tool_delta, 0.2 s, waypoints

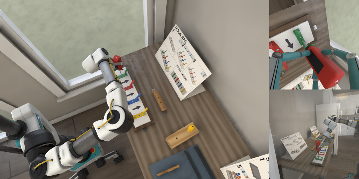R -204 1001 647, 29 83 47, 41 -56 72, 39, tips 0 -18 197, 22 17 198, -25 20 199. Base. Camera 1176, -8 90 42, 100 9 0

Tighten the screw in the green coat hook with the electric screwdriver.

R499496508501500500485t501518494i443479472m559475470 B500500500
